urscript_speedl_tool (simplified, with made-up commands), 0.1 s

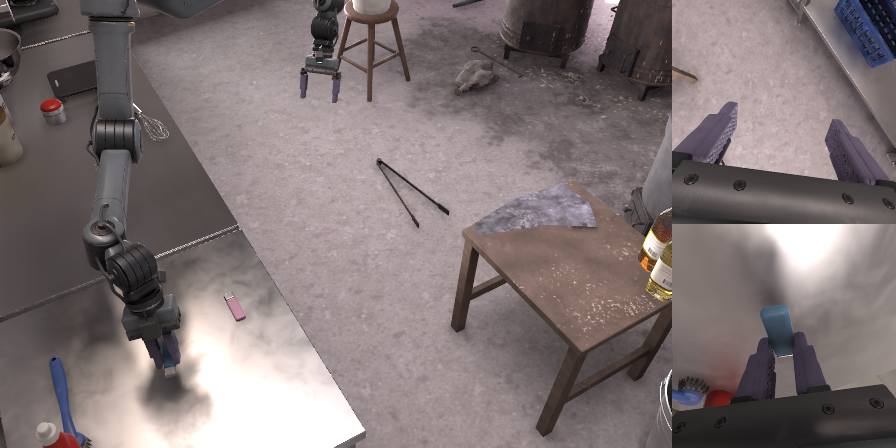R -357 1020 662, 14 95 -29, 97 -8 23, 23. L -89 1110 1676, -12 90 -41, -96 0 29, 94. Base. Camera 1990, -2 71 71, 100 3 0

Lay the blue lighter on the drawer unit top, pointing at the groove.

right: speedl(in_tool([0.032, -0.054, -0.013, 0.17, 0.37, 1.32]), a=5)
right: rq_move(254)
left: speedl(in_tool([0.000, 0.000, 0.000, 0.00, 0.00, 0.00]), a=5)
left: rq_move(0)
set_base([0.000, 0.000, 0.00])
